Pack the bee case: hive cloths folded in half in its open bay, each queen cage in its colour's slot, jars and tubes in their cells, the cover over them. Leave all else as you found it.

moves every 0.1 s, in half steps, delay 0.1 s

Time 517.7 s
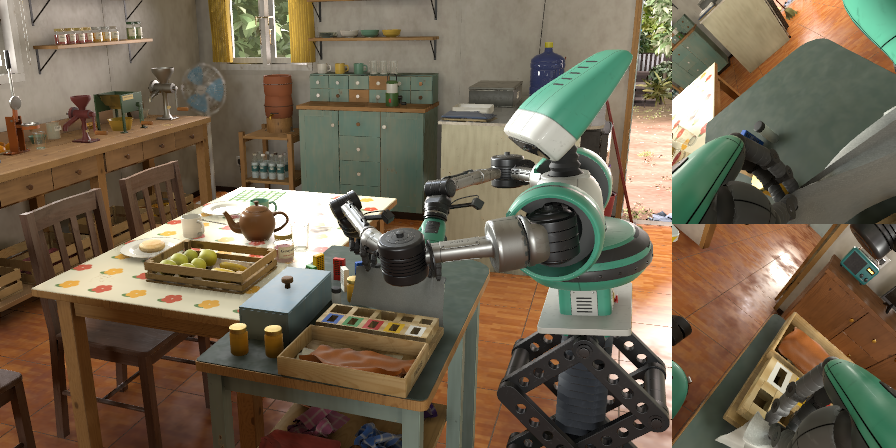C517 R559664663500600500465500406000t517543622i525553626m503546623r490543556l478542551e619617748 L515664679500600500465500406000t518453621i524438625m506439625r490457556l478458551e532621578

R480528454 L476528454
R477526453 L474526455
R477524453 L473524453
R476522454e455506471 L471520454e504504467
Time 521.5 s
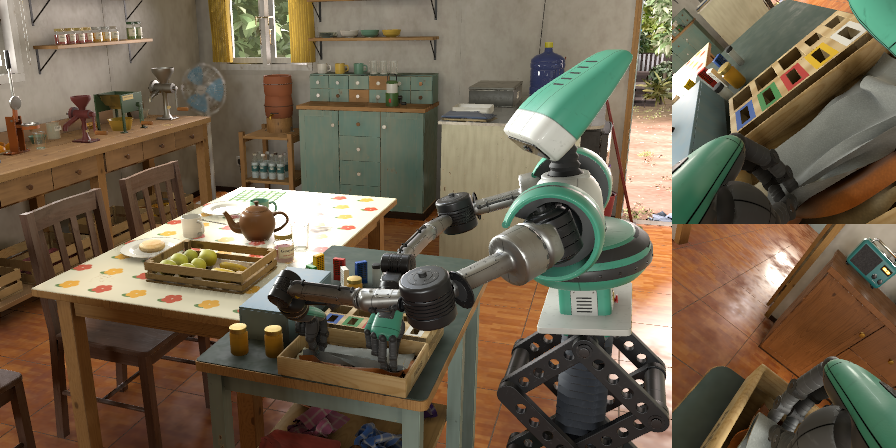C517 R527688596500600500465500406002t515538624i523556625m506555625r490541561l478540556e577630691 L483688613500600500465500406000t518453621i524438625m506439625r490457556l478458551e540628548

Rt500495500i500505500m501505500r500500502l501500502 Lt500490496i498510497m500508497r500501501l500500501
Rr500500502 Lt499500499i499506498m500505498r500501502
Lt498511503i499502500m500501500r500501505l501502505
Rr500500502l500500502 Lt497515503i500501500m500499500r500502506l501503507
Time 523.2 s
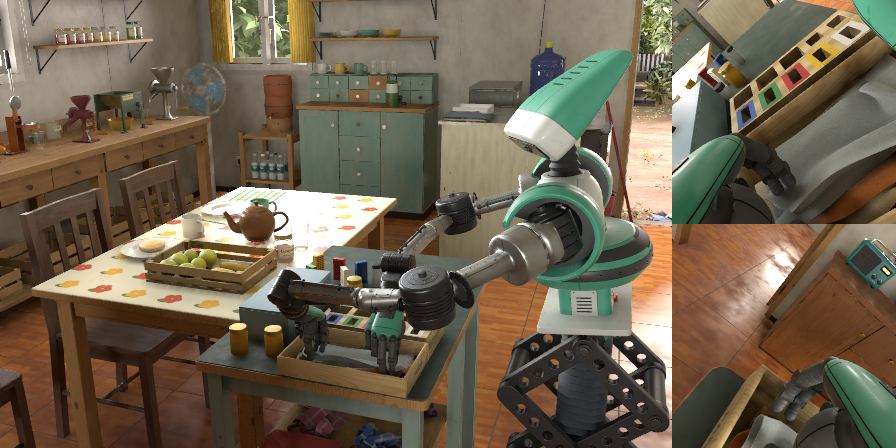C517 R527688596500600500465500406029t515525624i524569626m506569625r490540566l478539560e577630691 L483688613500600500465500406029t515475624i524431625m506431625r490460566l478461559e540628548

R499486498 L499486498
R498480496 L498480496501500502500
R499478494 L499478494
R499476494 L498474492
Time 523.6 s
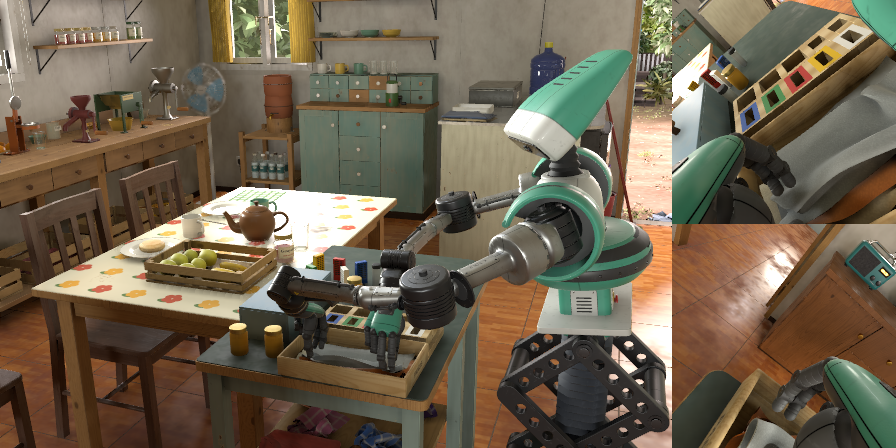C517 R527685595500600500465500406029t515525624i524569626m506569625r490540566l478539560e576628691 L483685613500600500465500406029t515475624i524431625m506431625r490460566l478461559e540627547

R499472494 L498472492
R497466493 L499466494
R498460496t500498500i500502500m500502500e495474498 L498462496t500502500i500498500m500498500e497480495
R508454507 L503454501
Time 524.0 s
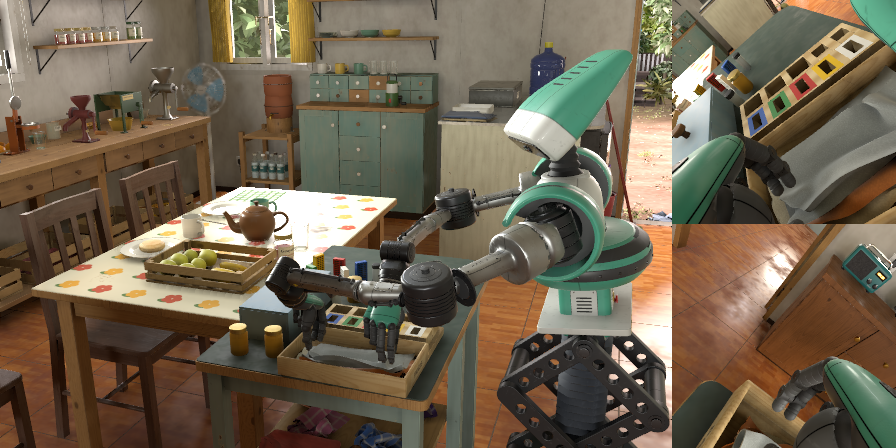C517 R526678594500600500465500406030t515524624i524569626m506569625r490540566l478539560e575625690 L482678611500600500465500406030t515475624i524431625m506430625r490460566l478461559e540624545

R517448521 L508448507t500502500i500498500
R527444538t501497500i500503500m500503500 L514442520t500503500i500497500m500497500
R536438551i500502500m500502500 L518438529m500498500
R542438560t500496500i500504500m500504500 L521436534t500504500i500496500m500496500
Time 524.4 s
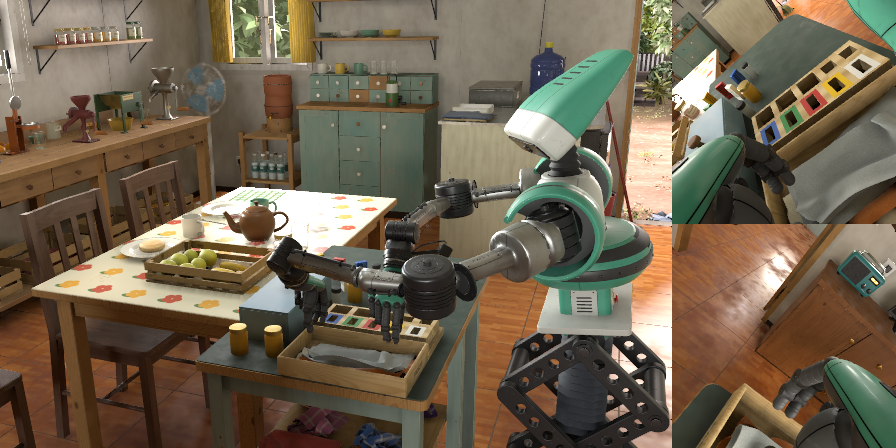C517 R531667601500600499465499406036t515522624i524573626m506573625r490540566l478539560e576620699 L485667615500600501465500406036t515478624i524427625m506427625r490460566l478461559e540620544

R544440559t500497500 L521440534
R530462539 L515462522
R512484516502500499500 L506486508
hold
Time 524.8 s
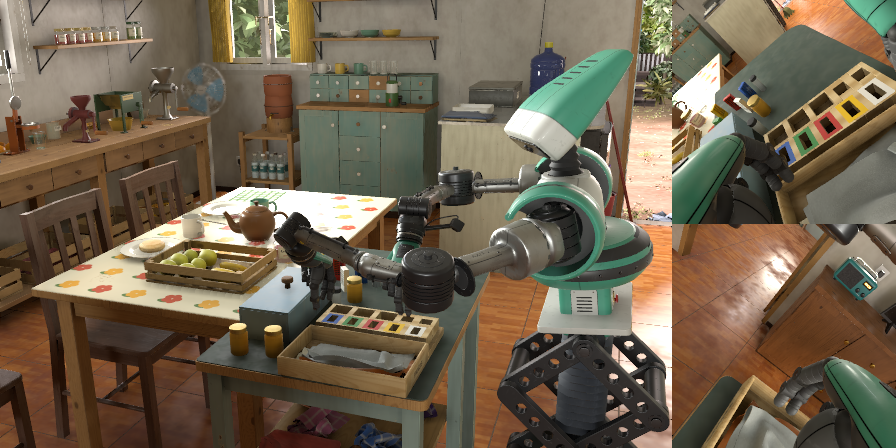C517 R537658609500600499465499406041t515519624i524575626m506575625r490540566l478539560e579617709 L488658620500600500465500406042t514481624i524425625m506425625r490460566l478461559e539618545

hold
hold
hold
hold
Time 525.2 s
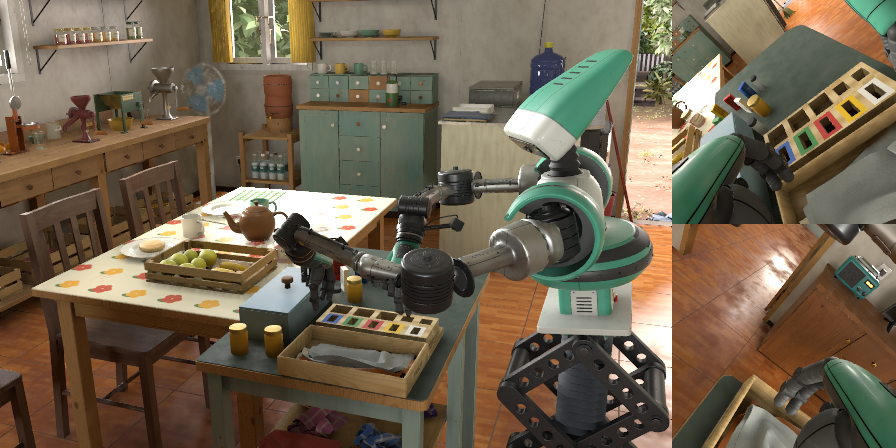C517 R537658609500600500465500406041t515519624i524575626m506575625r490540566l478539560e579616708 L488659619500600501465501406042t514481624i524425625m506425625r490460566l478461559e539618545

hold
hold
R504496522500510500500e509488522 L501496493500498500500
R505490547500522500500m500499500 L501492488500494500500
R505486560500528500500 L502490486498492501500
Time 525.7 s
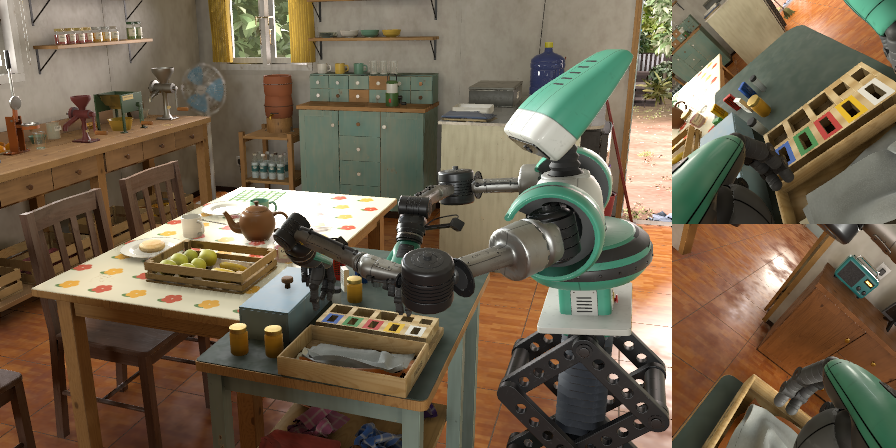C517 R537658612500600500460500408041t515519624i524575626m506575625r490540566l478539560e581615713 L487658618500600501466501406042t514481624i524425625m506425625r490460566l478461559e540618544

R505488562500528500500 L503490483498492501500
R504488563500530500500 L502490481500492500500
R502488564500530500500t500501500i500499500 L502490481502490499500
R501490566500530500500 L502490481500490500500
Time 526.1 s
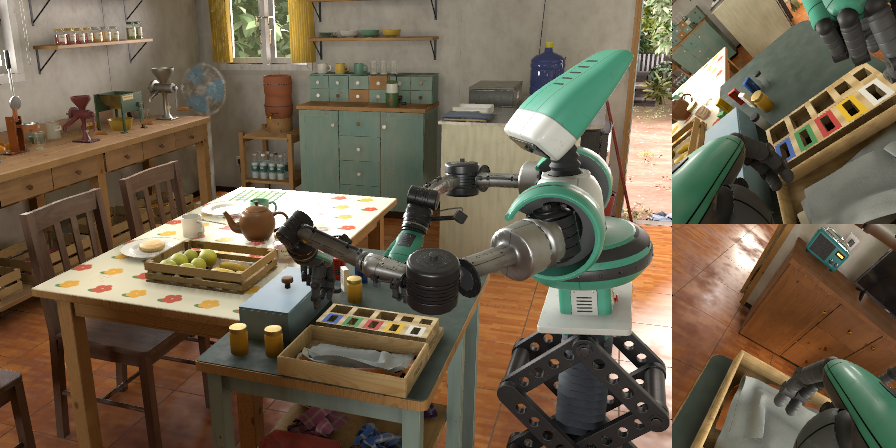C517 R538655625500600500442500419041t515519624i524575626m506574625r490540566l478539560e587613723 L488656615500600500472500404042t514481624i524425625m506425625r490460566l478461559e542617540

R500490569500532500500e536486547 L503490479500490500500
R501492571500534500500 L505490478499492498500e514488478
R498494570502534499500 L505492478499492498500
R495496571502534499500 L504490476500490500500
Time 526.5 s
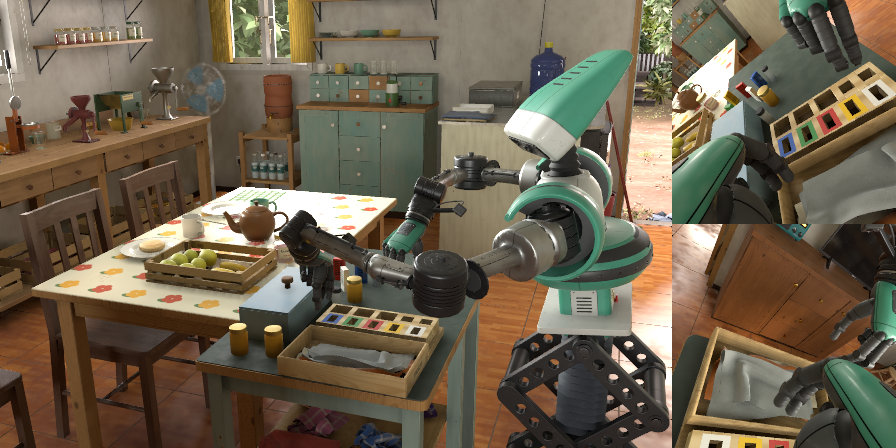C517 R538654639500600499425499434040t515519624i524574626m506574625r490540566l478539560e595611733 L489654611500600500478500402042t514481624i524425625m506425625r490460566l478461559e544615536

R493496572500534500500 L503492474500488500500t501501500
R494498574500536500500 L505492473500488500500
R493500577500536500500 L505490473500488500500
R489500579500536500500 L506490471500486500500t500501500
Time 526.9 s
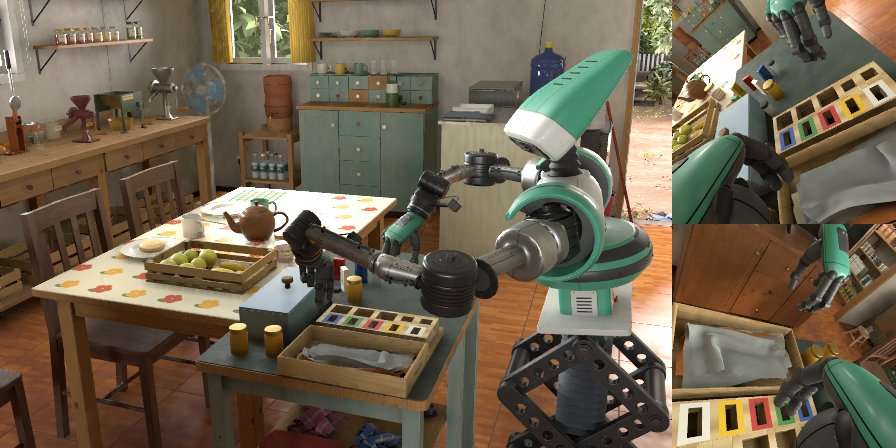C517 R537653654500600500411500455040t515519624i524574626m506574625r490540566l478539560e604611740 L489653605500600500486500401042t515482624i524425625m506425625r490460566l478461559e548614531

R489498579500536500500e539492526 L506490471500486500500i500499500m500499500
R487498579502538499500 L507490468500486500500
R485498579502538499500 L507490468500486500500t500501500m500499500
R485500579502538499500 L506492466500486500500
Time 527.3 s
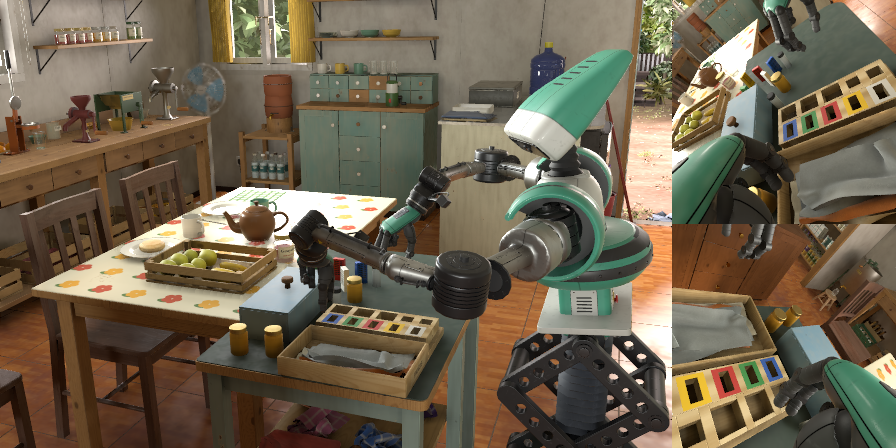C517 R535653671500600500402500480040t515519624i524574626m506574625r490540566l478539560e611610745 L490651599500600500496500400044t515482624i524424625m506424625r490460566l478461559e553613525

R483500579500538500500 L507492468500488500500i500499500m500499500
R483500579500538500500 L508494467499486498500
R482500578500538500500 L508494467499486498500t500501500
R482498578501536502500e517492507 L508494467500486500500
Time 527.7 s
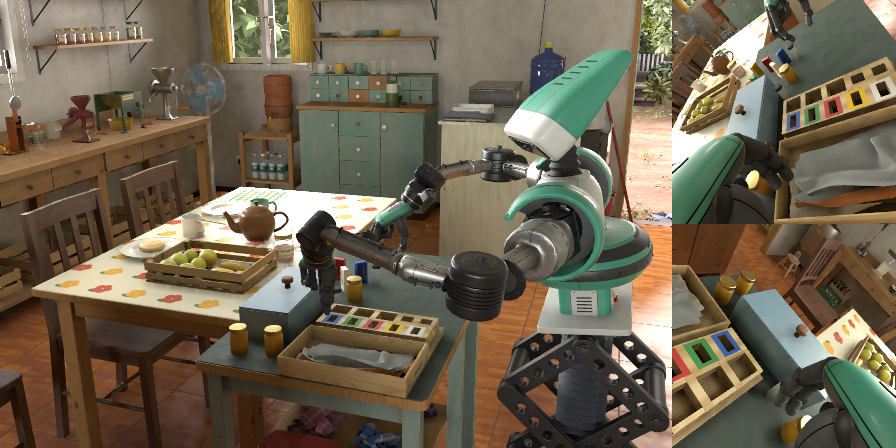C517 R531653687500600499400500507040t515519624i524574626m506574625r490540566l478539560e616610747 L492649592500600500506500400045t515483624i524423625m506423625r490460566l478461559e559611520

R483498575500536500500 L508496470500488500500t500501500i500499500m500499500
R484498572500538500500 L508498470500486500500
R482500569502538499500 L508498470500486500500t500501500i500499500
R484500568503536501500 L508498470500486500500
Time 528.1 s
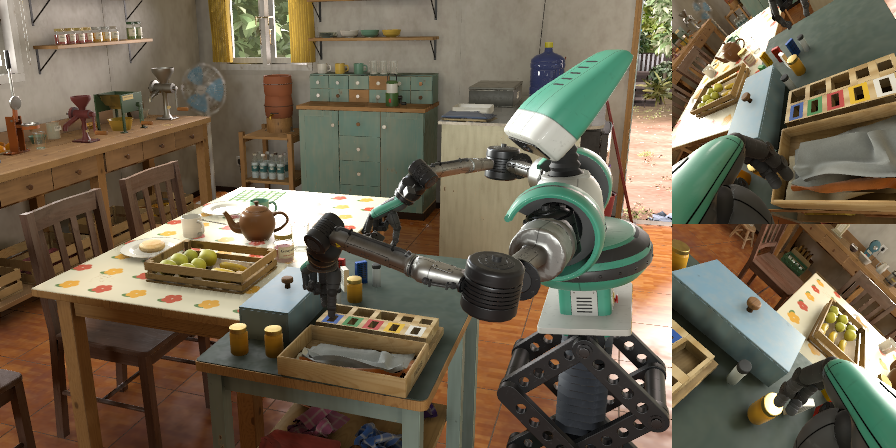C517 R528653703500600499406500534040t515519624i524574626m506574625r490540566l478539560e618609748 L493649586500600501516501401047t515484624i524422625m506422625r490460566l478461559e565610516

R485502565500536500500 L509498473500488500500t500501500i500499500m500499500
R484502563500536500500 L509500473500486500500t500501500
R483504562500536500500 L509500473500486500500t500501500i500499500m500499500
R484506559501534502500 L509500473500486500500t500501500
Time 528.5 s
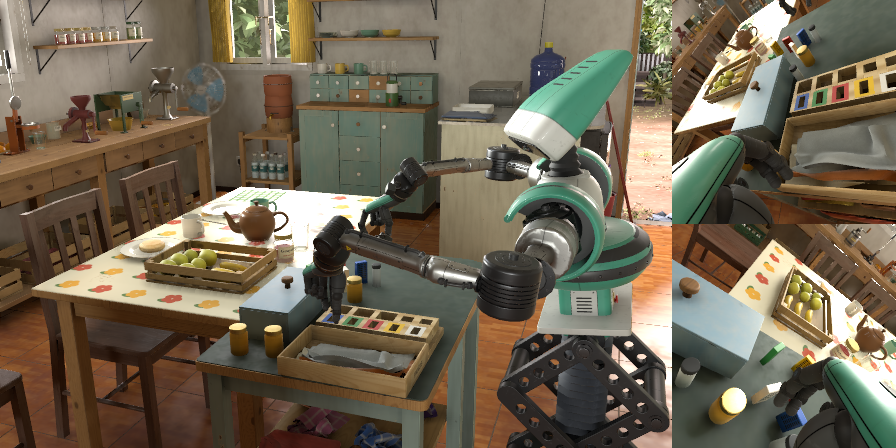C517 R524654716500600499417500556040t515519624i524574626m506574625r490540566l478539560e618610748 L495649580500600501526501403048t515485624i524422625m506421625r490460566l478461559e571608513

R485508556502534499500e488496494 L510500475499488498500t500501500i500499500m500499500
R484510554502534499500 L508500476499488498500t500501500
R484508554500534500500 L507498474500488500500t500501500i500499500
R483512553500532500500 L508500476500488500500
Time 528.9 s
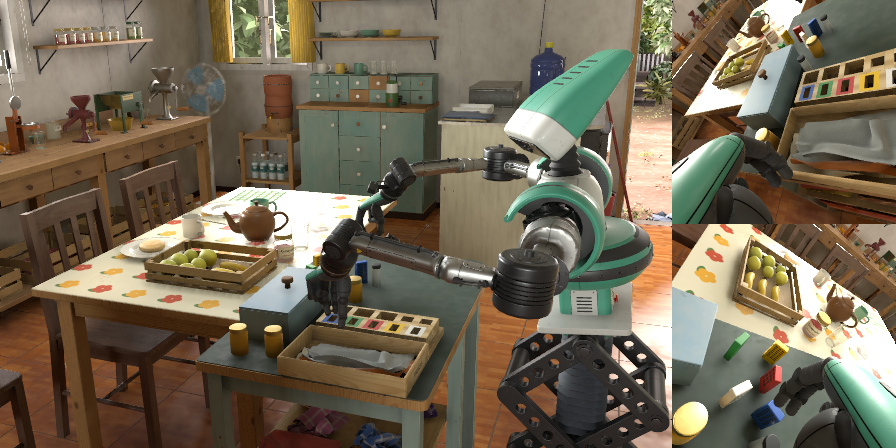C517 R521656728500600500434500575040t515519624i524574626m506574625r490540566l478539560e615610746 L497649575500600500534500406050t515486624i524421625m506420625r490460566l478461559e576606510

R482514551501530502500 L509500478500488500500t500502500i500498500m500498500
R481520547501528502500 L509500478500488500500
R482530544500528500500 L510500480500488500500t500503500i500498500m500498500
R482546544502526499500 L508500480500486500500i500498500m500498500
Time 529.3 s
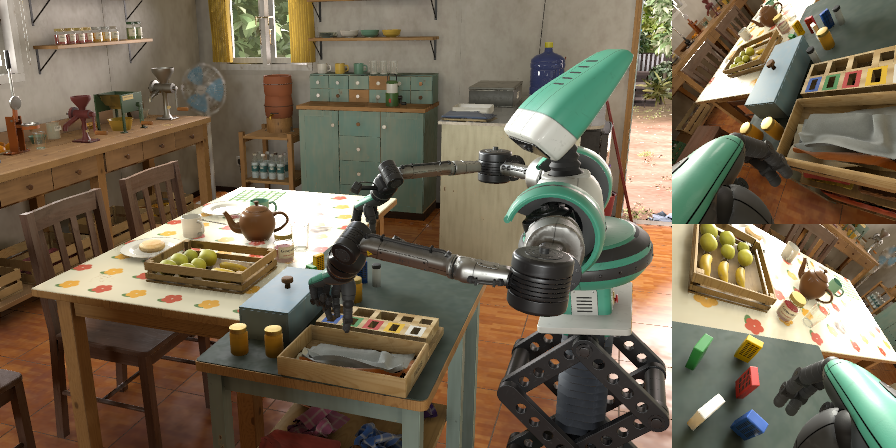C517 R517659738500600499451500587040t515519624i524574626m506574625r490540566l478539560e610612744 L499649570500600500542500409053t515487624i524419625m506419625r490460566l478461559e581604508

R482558540502524499500 L509500482500486500500
R487540524501514502500
R495516509 L502498495
hold
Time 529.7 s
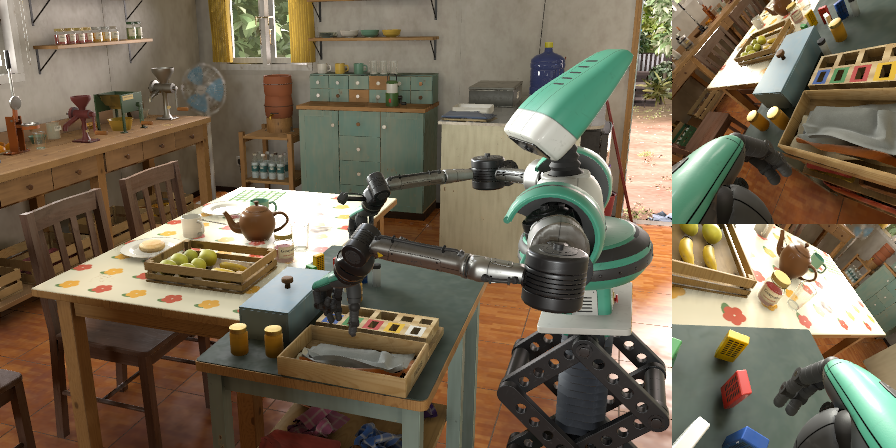C517 R514668745500600500463500593040t515519624i524574626m506574625r490540566l478540560e607615742 L500649567500600501549501413057t515489624i524417625m506417625r490460566l478461559e584603508

hold
hold
R500498500
hold
R499498498
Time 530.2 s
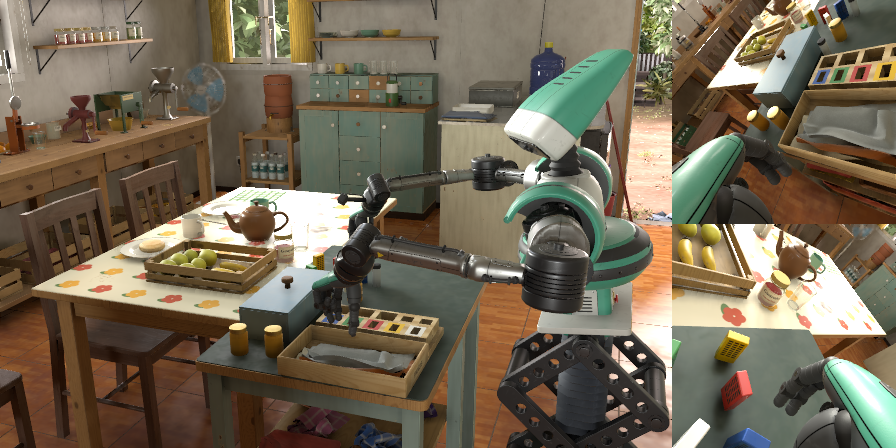C517 R514668745500600500463500593040t515519624i524574626m506574625r490540566l478540560e607615742 L500649567500600501549501413057t515489624i524417625m506417625r490460566l478461559e584603508

R499498498
hold
hold
R503516496t500501500i500499500m500499500e501498502
R506534495500498500500
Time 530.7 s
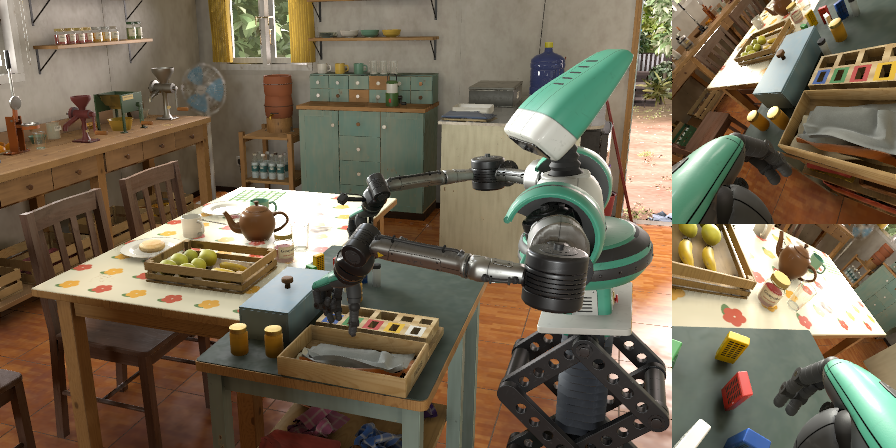C517 R514668745500600500463500593040t515519624i524574626m506574625r490540566l478539560e607615742 L500648567500600501549501413057t515489624i524417625m506417625r490460566l478461559e584603508

R506548495t500505499i500497499m500497499
R503550496500498500500t500502500i500498500m500498500
R501550497t500505499i500497499m500498499
R502544499t500499500i500501500m500501500
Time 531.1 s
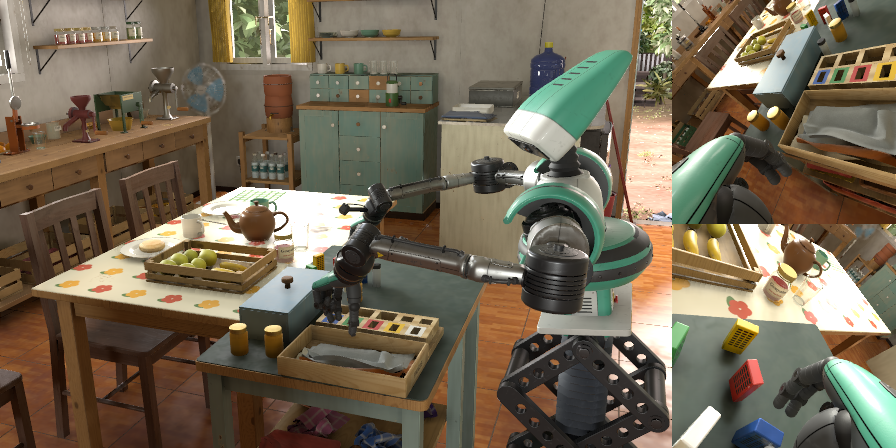C517 R515678744500600500462500593034t515523624i524572625m506572625r490540566l478540560e607619742 L500648567500600501549501413057t515489624i524417625m506417625r490460566l478461559e584604508

R502528499i500501500m500500501
Ri500501501m500500501
R500500500
hold
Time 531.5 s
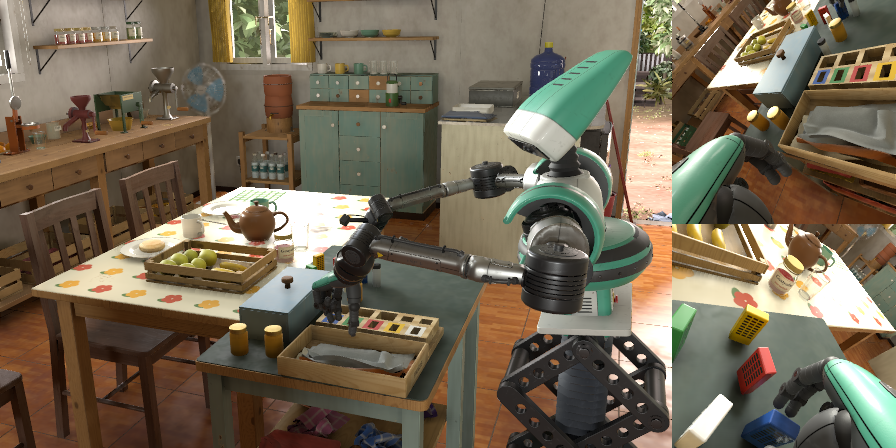C517 R515683744500600500462500592035t515522624i524572626m506572626r490540566l478540560e607620741 L500648567500600501549501413057t515489624i524417625m506417625r490460566l478461559e584604508

Rt500502501i500497500m500497500
Rt500504501i500494500m500494500
Ri500494500
Rt500506500i500494500m500494500
Rt500506500i500493500m500494500
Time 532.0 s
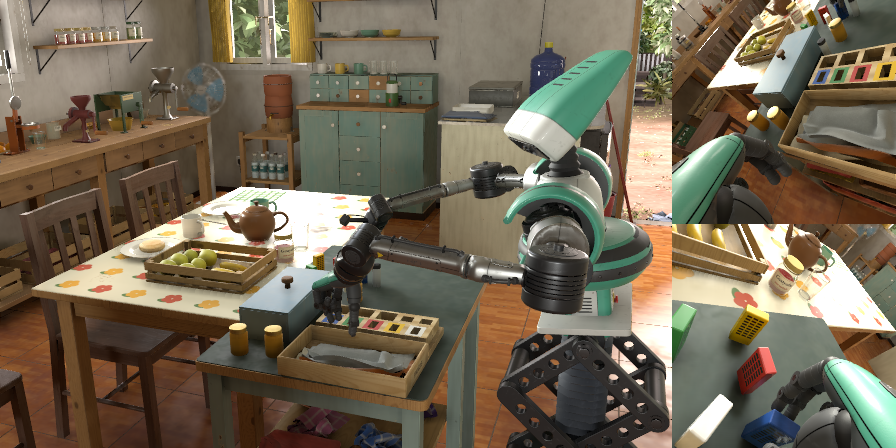C517 R515683744500600500462500592025t515526625i524566626m506566626r490540566l478540560e607620741 L500648567500600501549501413057t515489624i524417625m506417625r490460566l478461559e584604508

Rt500506500i500493500m500494500
Rt500505500i500493500m500494500
Rt500506500i500493500m500494500
Rt500502499i500498499m500499499
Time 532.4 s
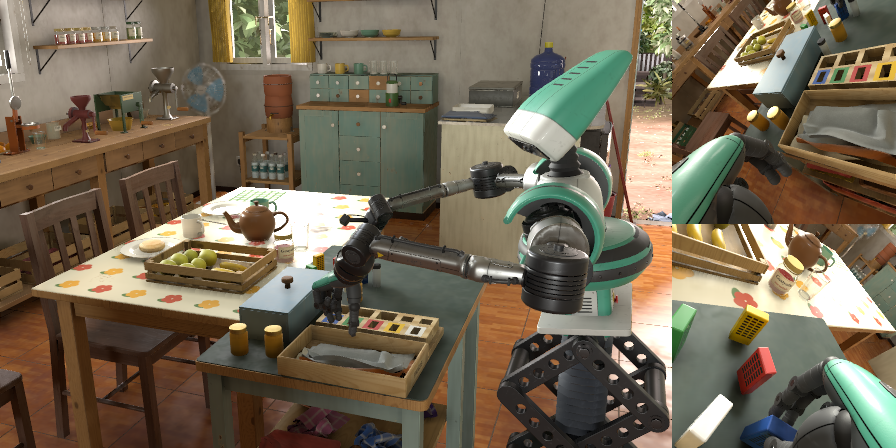C517 R515683744500600500462500593013t515531625i524559626m506559626r490540566l478540560e607620741 L500648567500600501549501413057t515489624i524417625m506417625r490460566l478461559e584604508

Rt500507497i499497498m500498498
Rt501513495i499495497m500496497r500500497l500500498
Rt501515495i499493497m500494497l501500497
Rr500500497
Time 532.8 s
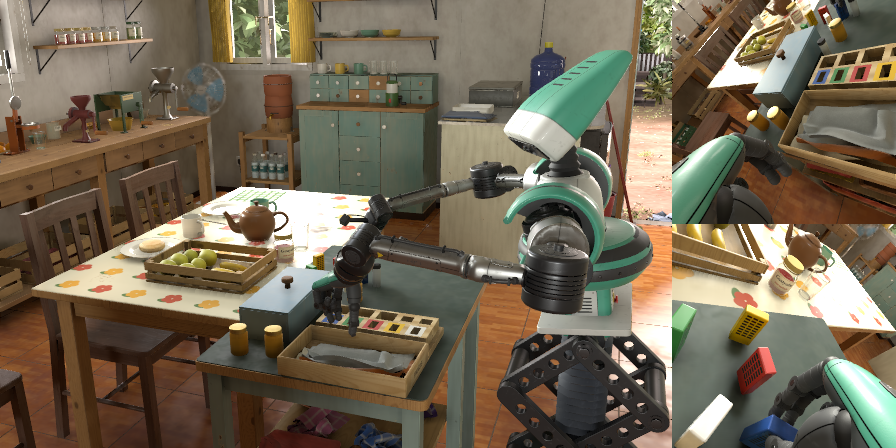C517 R515683744500600500462500593011t515532624i524559625m506559625r490540564l478540558e607620741 L500649567500600501549501413057t515489624i524417625m506417625r490460566l478461559e584604508

Rt501513497r500500497l501501497
Rr500500497
Rl500500498
Rt502513496r500500497l500500498
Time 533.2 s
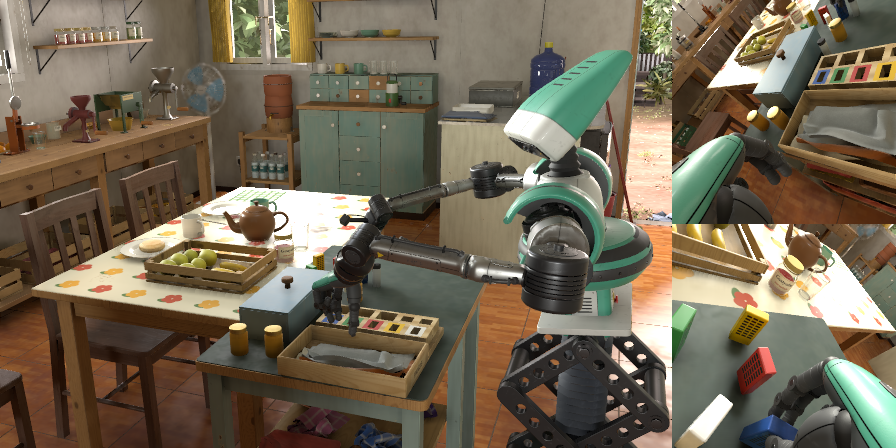C517 R515683744500600500462500593011t515532624i524558625m507559625r490540560l479540555e607620741 L500648567500600501549501413057t515489624i524417625m506417625r490460566l478461559e584604508

hold
hold
R500492500i498493498m499493497r500501498l500501498
R500484500
R500476500
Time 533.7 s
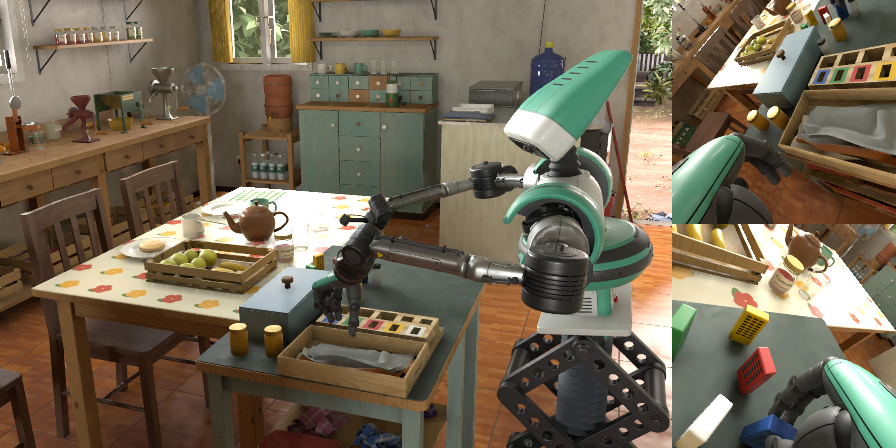C517 R515682744500600500462500592011t515533624i524559625m506559625r491541558l479541553e607620741 L500648567500600501549501413057t515489624i524417625m506417625r490460566l478461559e584604508

R500472500r499501499l500501499
R500466500
R502460499e502478504
R503446496m500494498r500502499
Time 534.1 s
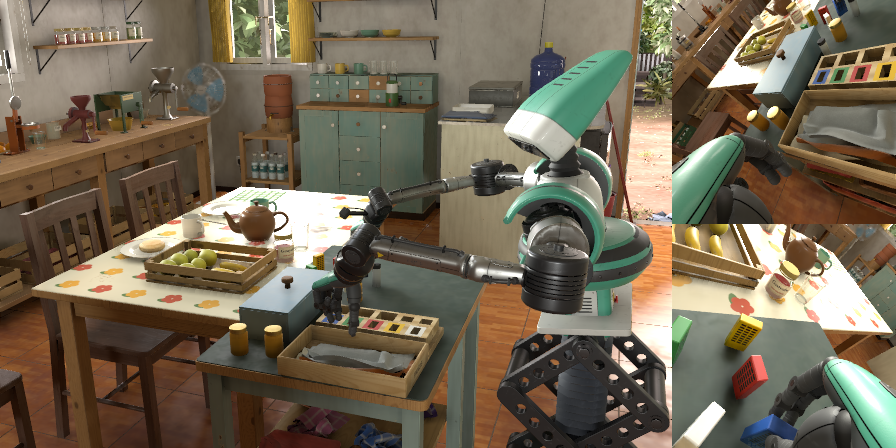C517 R515676744500600500462500593011t515533624i523559626m506559625r490542556l478542551e608617742 L500648567500600501549501413057t515489624i524417625m506417625r490460566l478461559e584604508

R502434495
R501434493
R501442488499498498500
R499458476499490498500
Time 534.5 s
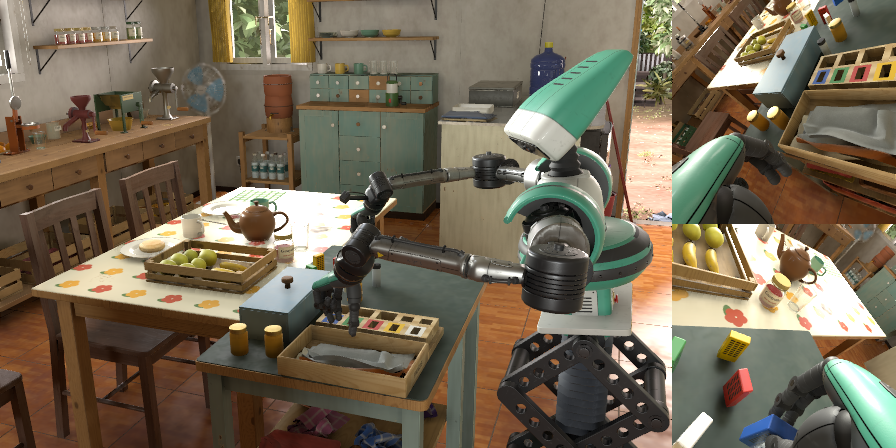C517 R515664742500600500462500592011t515533624i523559626m506559625r490543556l478542551e608612743 L500649567500600501549501413057t515489624i524417625m506417625r490460566l478461559e584604508

R496472460500482500500
R492480437500478500500
R486482416500476500500e480488487
R480486399500474500500e467488478
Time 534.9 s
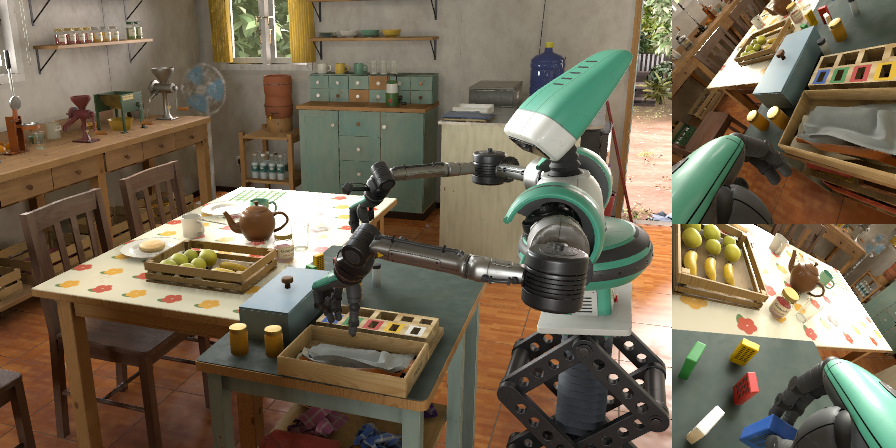C517 R514658733500600500451500587011t515533624i523559626m506559625r490543556l478542551e606611741 L500648567500600500549501413057t515489624i524417625m506417625r490460566l478461559e584604508

R478488391500474500500e463492474
R479494392500476500500e461498470
R477496398500476500500e459498466
R477498402500474500500
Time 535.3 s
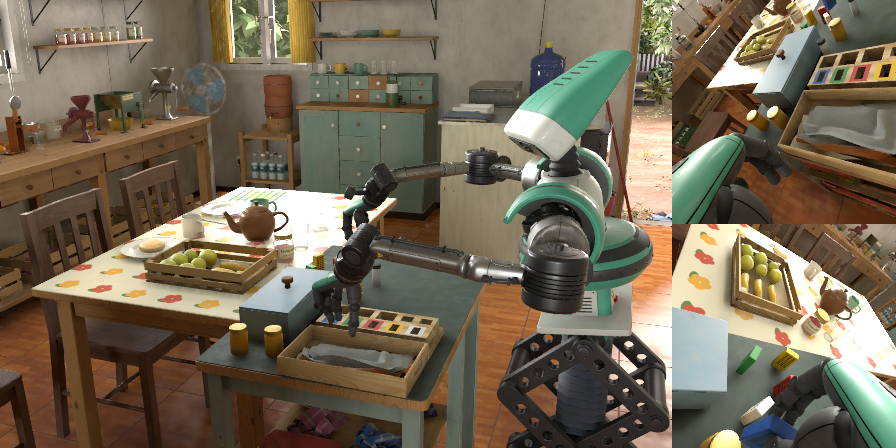C517 R509656711500600500436500577011t515533624i523559626m506559625r490543556l478542551e598609735 L500649567500600501549501413057t515489624i524417625m506417625r490460566l478461559e584603508

R477502402498474501500
R477504402498474501500
R477506402500474500500e461500457
R476508405500474500500e462498454
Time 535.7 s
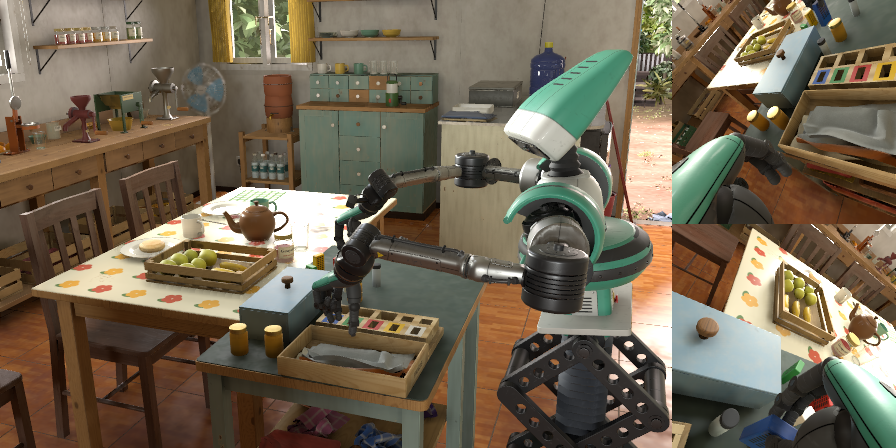C517 R504656690500600500423500564011t515533624i523559626m506559625r490543556l478542551e590610727 L500648567500600500549501413057t515489624i524417625m506417625r490460566l478461559e584604508

R476508409500476500500
R478508417498476501500
R480510427498476501500
R483512442500480500500
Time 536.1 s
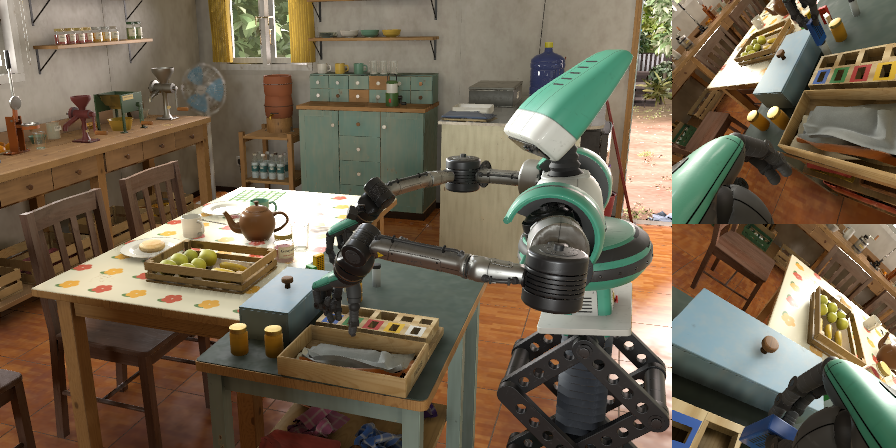C517 R499658672500600500413500549011t515533624i523559626m506559625r490543556l478542551e584611718 L500648567500600501549501413057t515489624i524417625m506417625r490460566l478461559e584604508

R487512451500486500500
R488514457500490500500
R489516463e487502473
R491520467499496503500
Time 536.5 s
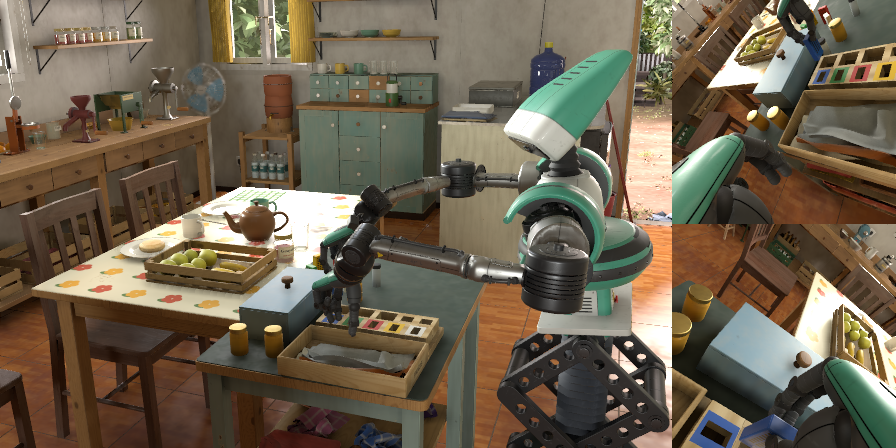C517 R496661662501600500408501540011t515533624i523559626m506559625r490543556l478542551e580613712 L500648567500600500549501413057t515489624i524417625m506417625r490460566l478461559e584604508

R491520473
R492522479500498500500
R494520483500498500500
R497512490
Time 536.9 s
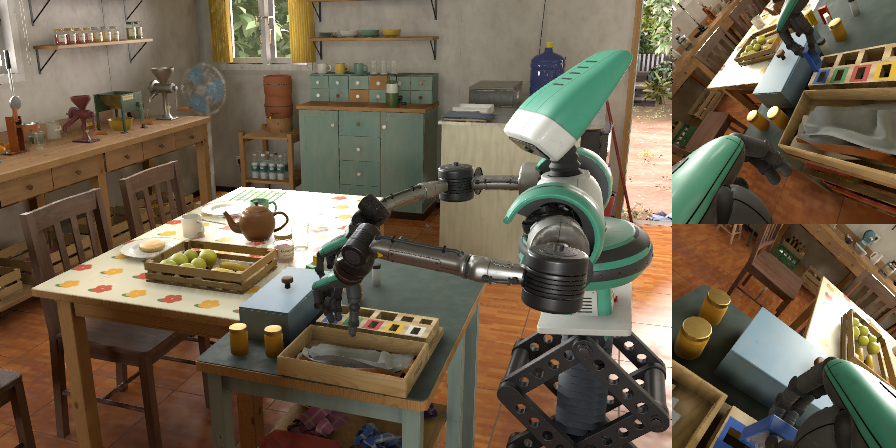C517 R495666657500600500408500538011t515533624i523559626m506559625r490543556l478542551e578615708 L500648567500600501549501413057t515489624i524417625m506417625r490460566l478461559e584604508

hold
hold
hold
hold
R500504500
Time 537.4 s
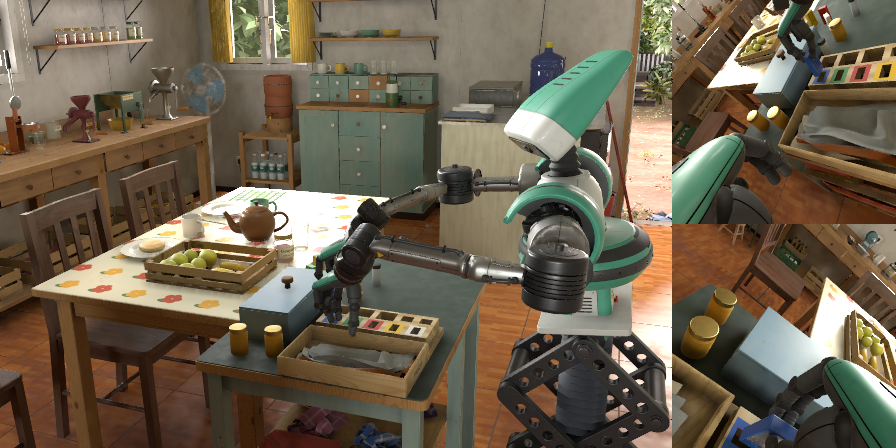C517 R494667656500600500408500538011t515533624i523559626m506559625r490543556l478542551e578615708 L500648567500600501549501413057t515489624i524417625m506417625r490460566l478461559e584604508

R497510499502504499500
R497514499502506499500
R497514499502506499500
R501514502
